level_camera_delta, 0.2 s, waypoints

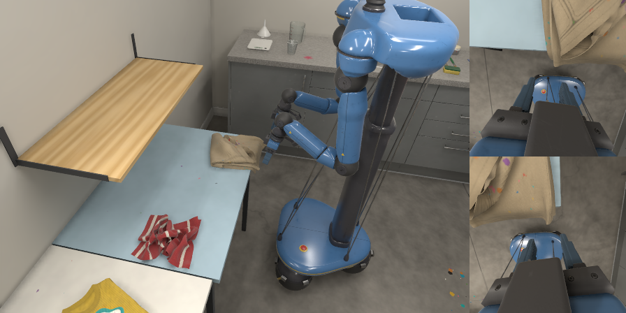R 233 993 1470, -23 97 6, 10 -4 99, 50. L 181 995 1238, -24 97 4, 33 5 94, 50. Base. Camera 1851, 2 62 78, 100 -2 0

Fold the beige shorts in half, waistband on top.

R506497499501498501500 L507496497499502501500 B500500500
